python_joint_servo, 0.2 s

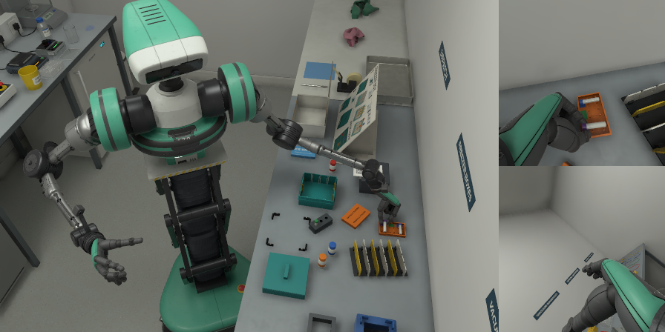R joints -28 55 6 123 38 19 95, 433 -222 392, 42 90 14, 86 -44 26, 96, tips 15 -12 123, 21 106 124, 4 106 125, -13 107 122, -28 104 102. L joints -7 31 40 68 32 -53 38, 321 664 24, 31 -30 -90, -25 -94 23, 2, tips 15 -35 124, 16 -59 126, 7 -44 68, -10 -41 61, -21 -41 55. Torso joints 443. Base. Camera 1136 -78 1329, -69 19 -70, 30 95 -4
right.servo_j([-0.488, 0.963, 0.097, 2.154, 0.661, 0.332, 1.665])
right.gripper.move(0.096)
right.move_thumb(0.015, -0.012, 0.123)
right.move_index(0.021, 0.106, 0.124)
right.move_middle(0.004, 0.106, 0.125)
right.move_ring(-0.013, 0.107, 0.122)
right.move_little(-0.028, 0.104, 0.102)
left.servo_j([-0.125, 0.546, 0.695, 1.183, 0.563, -0.930, 0.667])
left.gripper.move(0.002)
left.move_thumb(0.015, -0.035, 0.124)
left.move_index(0.016, -0.059, 0.126)
left.move_middle(0.007, -0.044, 0.068)
left.move_ring(-0.010, -0.041, 0.061)
left.move_little(-0.021, -0.041, 0.055)
torso.move(0.443)
base.move(0.000, 0.000, 0.000)

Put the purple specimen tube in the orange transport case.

right.servo_j([-0.485, 0.962, 0.095, 2.155, 0.661, 0.330, 1.664])
left.servo_j([-0.123, 0.546, 0.693, 1.174, 0.567, -0.926, 0.660])
left.gripper.move(0.004)
left.move_thumb(0.015, -0.033, 0.124)
left.move_index(0.016, -0.060, 0.126)
left.move_middle(0.006, -0.044, 0.069)
